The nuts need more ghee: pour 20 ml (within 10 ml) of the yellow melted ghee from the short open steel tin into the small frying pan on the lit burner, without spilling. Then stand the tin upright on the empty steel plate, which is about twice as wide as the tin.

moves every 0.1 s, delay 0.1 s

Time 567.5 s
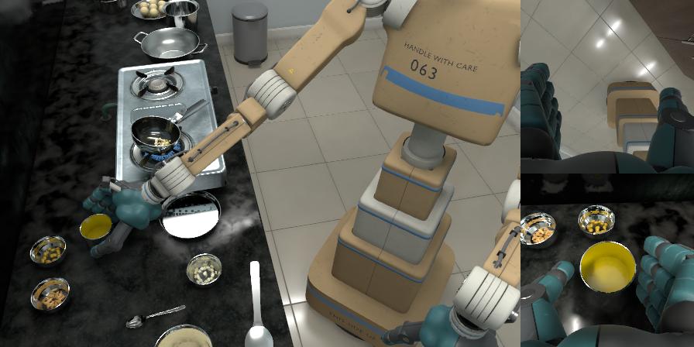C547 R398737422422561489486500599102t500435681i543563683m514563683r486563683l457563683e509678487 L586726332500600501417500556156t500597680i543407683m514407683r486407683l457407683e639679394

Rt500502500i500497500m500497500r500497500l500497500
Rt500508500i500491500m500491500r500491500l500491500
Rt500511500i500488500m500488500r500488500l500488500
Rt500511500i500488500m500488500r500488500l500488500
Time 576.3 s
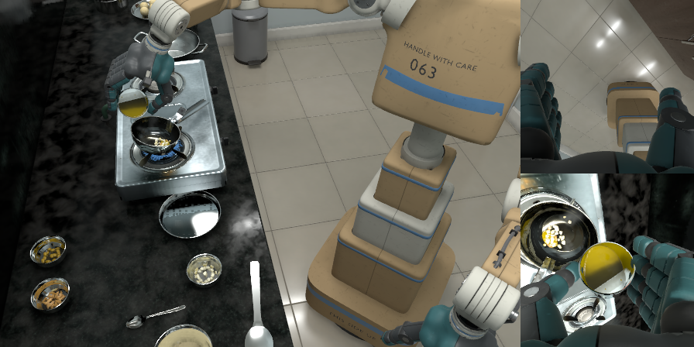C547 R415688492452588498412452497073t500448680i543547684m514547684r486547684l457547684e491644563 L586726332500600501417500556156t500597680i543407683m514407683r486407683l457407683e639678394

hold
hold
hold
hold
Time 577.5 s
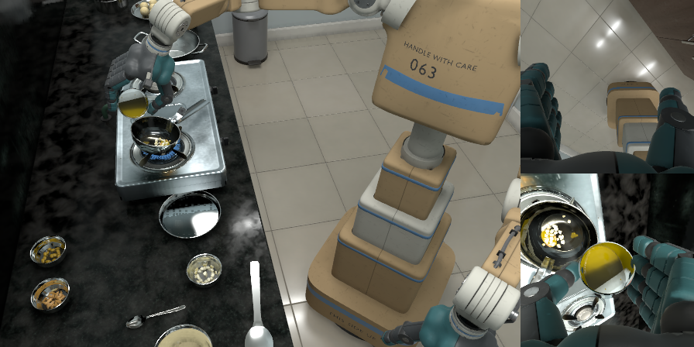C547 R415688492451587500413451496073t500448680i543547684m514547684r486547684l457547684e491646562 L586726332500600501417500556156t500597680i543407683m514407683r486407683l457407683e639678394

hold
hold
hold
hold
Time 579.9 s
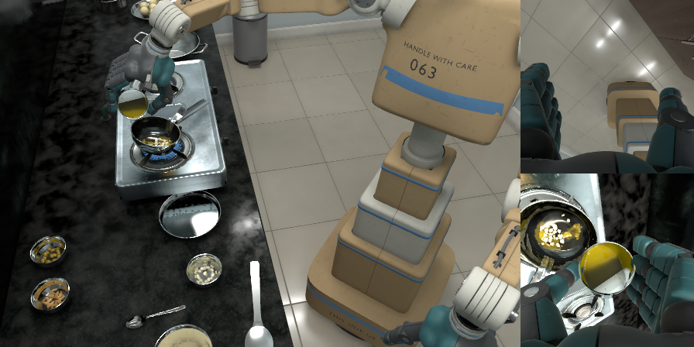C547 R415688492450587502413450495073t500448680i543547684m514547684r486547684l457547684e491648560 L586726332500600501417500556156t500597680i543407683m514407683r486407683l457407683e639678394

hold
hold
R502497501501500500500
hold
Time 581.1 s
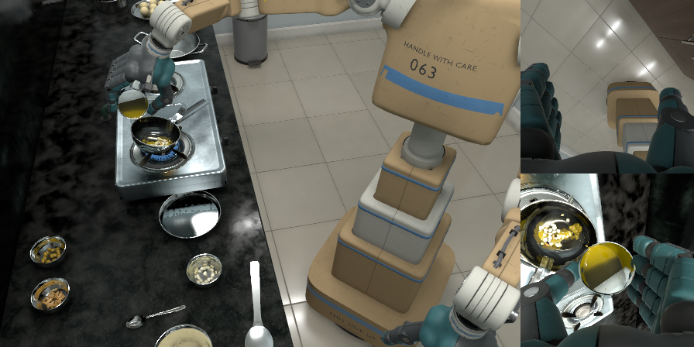C547 R415688492450586503414450495073t500448680i543547684m514547684r486547684l457547684e491649559 L586726332500600501417500556156t500597680i543407683m514407683r486407683l457407683e639678394

hold
hold
hold
R502497501501500501500
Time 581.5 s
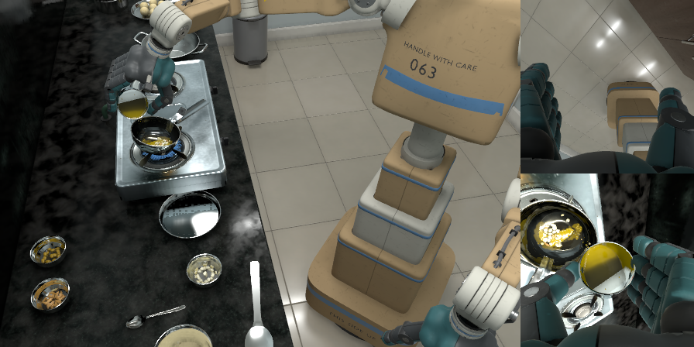C547 R415688492450586503414450495073t500448680i543547684m514547684r486547684l457547684e491649559 L586726332500600501417500556156t500597680i543407683m514407683r486407683l457407683e639678394

hold
hold
hold
hold
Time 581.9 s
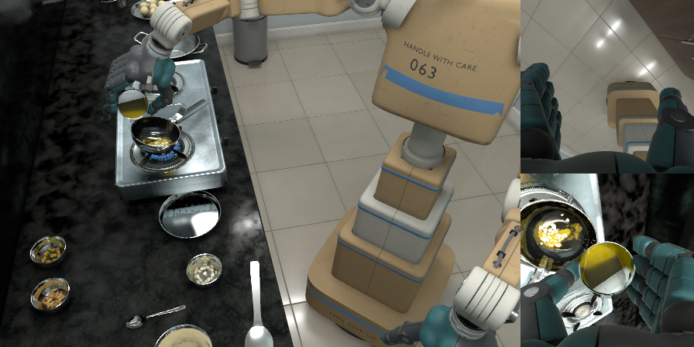C547 R415688492449586504414449494073t500448680i543547684m514547684r486547684l457547684e491649559 L586726332500600501417500556156t500597680i543407683m514407683r486407683l457407683e639678394

hold
hold
R502497501501500500500
hold
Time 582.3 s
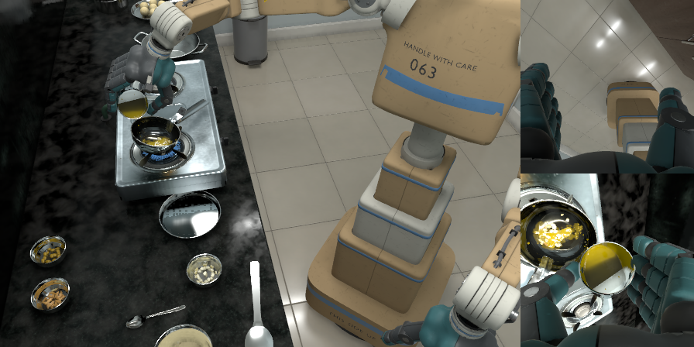C547 R415688492449586504414450494073t500448680i543547684m514547684r486547684l457547684e491650558 L586726333500600501417500556156t500597680i543407683m514407683r486407683l457407683e639678394

hold
R502497502500500501500
hold
R502497502501500501500
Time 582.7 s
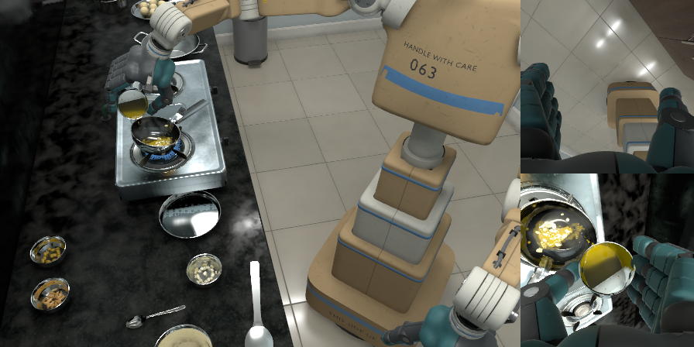C547 R415688492449586505414449494073t500448680i543547684m514547684r486547684l457547684e491650559 L586726332500600501417500556156t500597680i543407683m514407683r486407683l457407683e639678394

R502497501
hold
hold
hold
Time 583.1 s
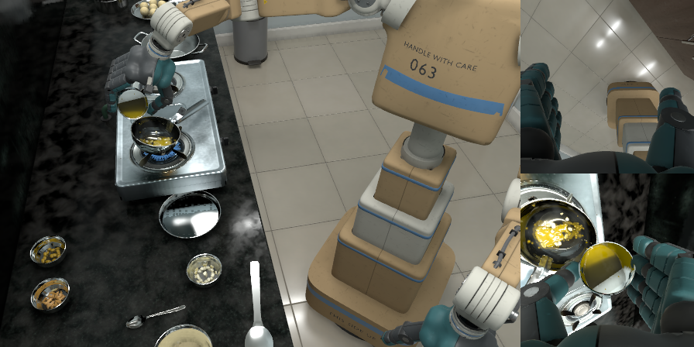C547 R415688492449586505414449493073t500448680i543547684m514547684r486547684l457547684e491650558 L586726332500600501417500556156t500597680i543407683m514407683r486407683l457407683e639678394

hold
R503498501501500501500
hold
hold
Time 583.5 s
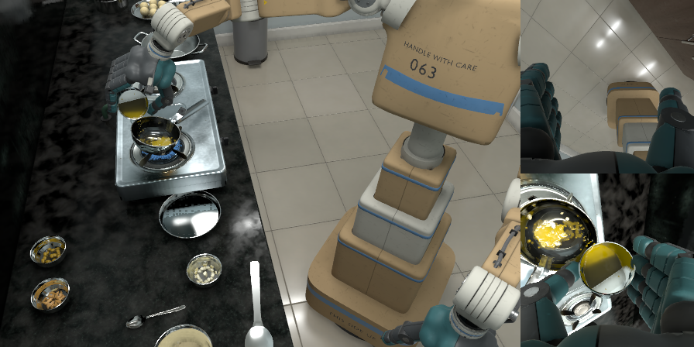C547 R415688492448585506415449493073t500448680i543547684m514547684r486547684l457547684e491651558 L586726333500600501417500556156t500597680i543407683m514407683r486407683l457407683e639678394

hold
hold
R502497501501500500500
hold
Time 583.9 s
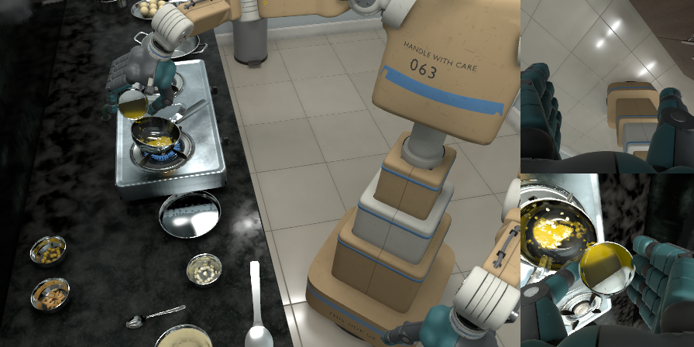C547 R415688492448585506415449493073t500448680i543547684m514547684r486547684l457547684e491651558 L586726332500600501417500556156t500597680i543407683m514407683r486407683l457407683e639678394

hold
R502497501500500501500
hold
R502497502501500501500
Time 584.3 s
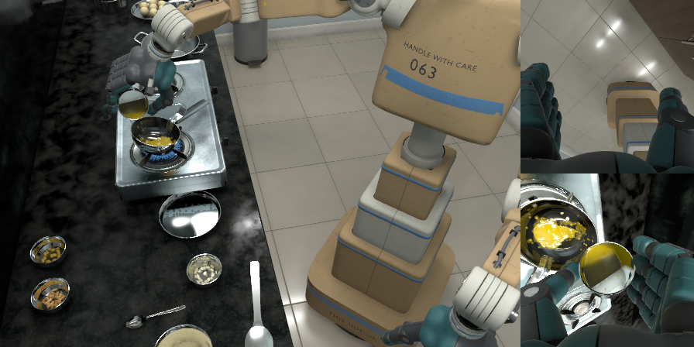C547 R415688491448585507415449492073t500448680i543547684m514547684r486547684l457547684e491652557 L586726332500600501417500556156t500597680i543407683m514407683r486407683l457407683e639678394

hold
hold
hold
R502497501
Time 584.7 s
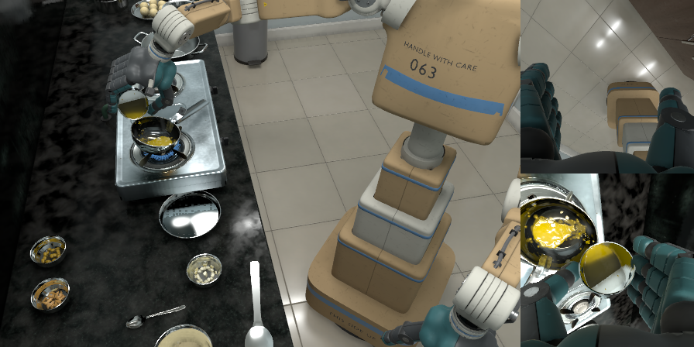C547 R415688492448585508415448492073t500448680i543547684m514547684r486547684l457547684e491652557 L586726332500600501417500556156t500597680i543407683m514407683r486407683l457407683e639678394

hold
hold
hold
hold
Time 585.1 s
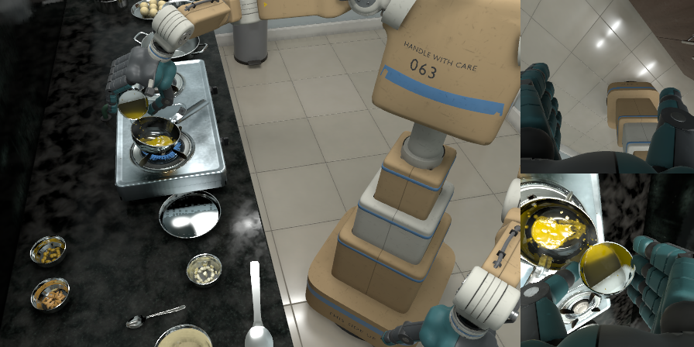C547 R415688491448585508415448492073t500448680i543547684m514547684r486547684l457547684e491652556 L586726332500600501417500556156t500597680i543407683m514407683r486407683l457407683e639678394

hold
R502498501
R502498501501500501500
hold
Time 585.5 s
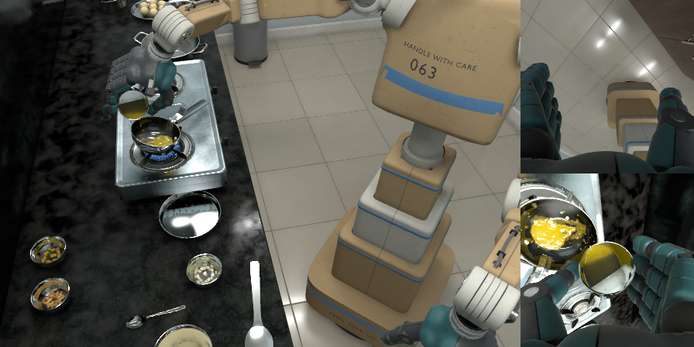C547 R415688491448585508415448492073t500448680i543547684m514547684r486547684l457547684e491652556 L586726332500600501417500556156t500597680i543407683m514407683r486407683l457407683e639678394

hold
R502497501
hold
R502497501501500500500
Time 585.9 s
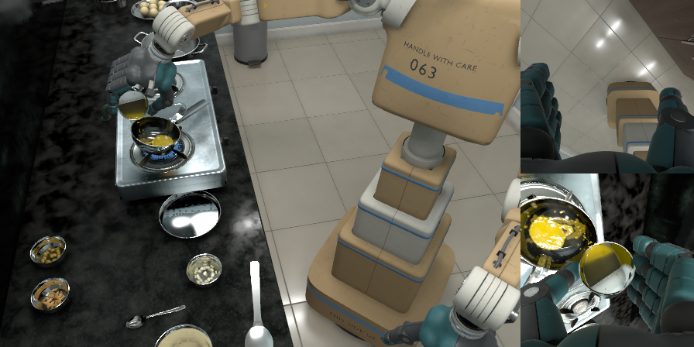C547 R415688491447585508415448491073t500448680i543547684m514547684r486547684l457547684e491653556 L586726332500600501417500556156t500597680i543407683m514407683r486407683l457407683e639678394

hold
hold
R502498501
R502498501500500501500
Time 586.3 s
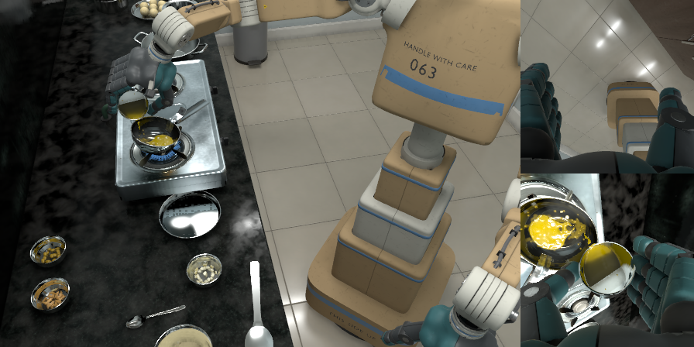C547 R415688491447585509415448491073t500448680i543547684m514547684r486547684l457547684e490654555 L586726332500600501417500556156t500597680i543407683m514407683r486407683l457407683e639678394

hold
R502497501501500501500
hold
hold
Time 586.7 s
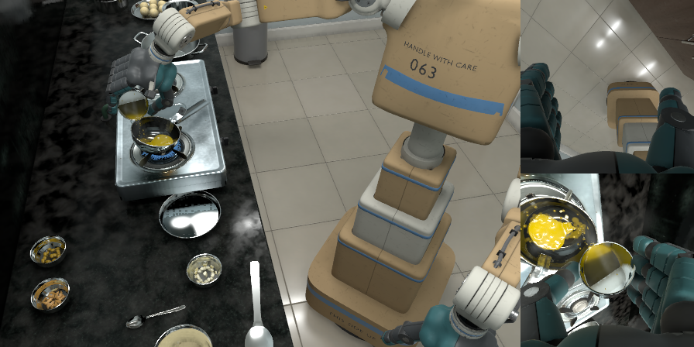C547 R415688491447584510415447490073t500448680i543547684m514547684r486547684l457547684e491654555 L586726333500600501417500556156t500597680i543407683m514407683r486407683l457407683e639678394

hold
hold
hold
hold
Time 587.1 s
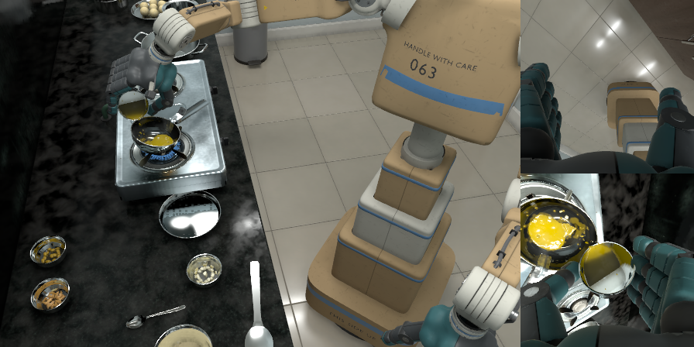C547 R415688491447584510416447490073t500448680i543547684m514547684r486547684l457547684e491654555 L586726333500600501417500556156t500597680i543407683m514407683r486407683l457407683e639678394

hold
R502496502499500499500
R502494503496500498500
R501492504492500497500
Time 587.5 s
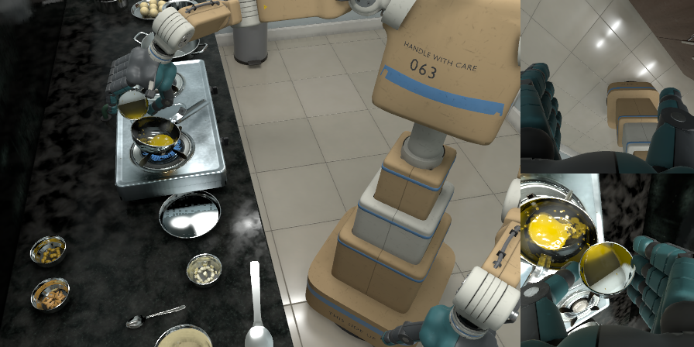C547 R415688491448585508415449492073t500448680i543547684m514547684r486547684l457547684e490652556 L586726332500600501417500556156t500597680i543407683m514407683r486407683l457407683e639678394

R501490506489500496500
R501488506488500495500
R501486506488500495500
R501486505488500495500
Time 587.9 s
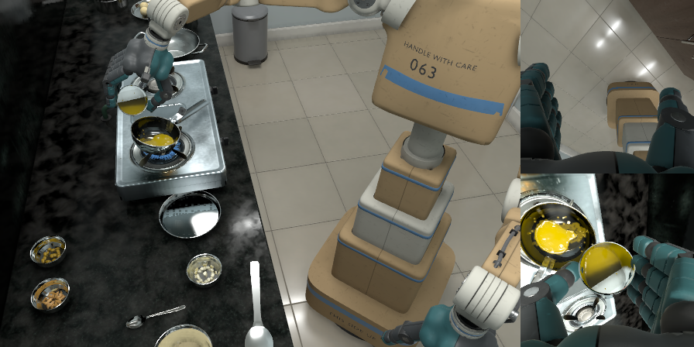C547 R414684493454589493411454500073t500448680i543547684m514547684r486547684l457547684e492638566 L586726333500600501417500556156t500597680i543407683m514407683r486407683l457407683e639678394

R501487505489500495500
R501490505491500497500
R502493504493500498500
R503495503
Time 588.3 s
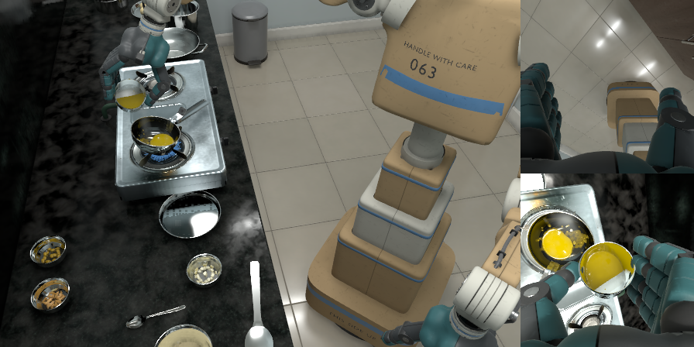C547 R414681493459589481409459506073t500448680i543547684m514547684r486547684l457547684e494625571 L586726332500600501417500556156t500597680i543407683m514407683r486407683l457407683e639678394

hold
hold
hold
hold
